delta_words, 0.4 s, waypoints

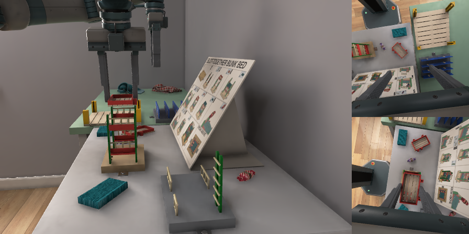R -138 110 684, -2 98 20, 99 0 12, 57. L -74 40 1014, 0 100 0, -13 0 99, 128. Base. Camera 1085, 0 23 97, 100 0 0

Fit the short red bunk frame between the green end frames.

R down 54 away 1 ccw 1 close 4 L right 0 tipaway 0 B500500500
